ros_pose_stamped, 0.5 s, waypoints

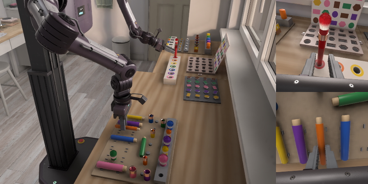R 377 -250 41, 1 0 -100, 0 -100 0, 14. L 496 570 84, 91 9 -42, 10 -99 1, 27. Base. Camera 626 -1067 692, -19 85 -50, 98 22 0
right_pose: {position: {x: 0.3766, y: -0.2499, z: 0.0408}, orientation: {x: -1.000, y: -0.001, z: -0.003, w: 0.002}}
right_gripper: {position: 0.0139}
left_pose: {position: {x: 0.4958, y: 0.5696, z: 0.0839}, orientation: {x: -0.840, y: -0.045, z: -0.540, w: 0.024}}
left_gripper: {position: 0.0271}
base: {forward: 0.0000, left: 0.0000, turn_left: 0.000}

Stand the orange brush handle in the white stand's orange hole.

right_pose: {position: {x: 0.3740, y: -0.1385, z: 0.0930}, orientation: {x: -0.960, y: -0.228, z: -0.134, w: 0.096}}
right_gripper: {position: 0.0000}
left_pose: {position: {x: 0.4456, y: 0.3740, z: 0.1060}, orientation: {x: -0.807, y: 0.018, z: -0.542, w: -0.235}}
left_gripper: {position: 0.0331}
base: {forward: 0.0002, left: 0.0000, turn_left: 0.000}
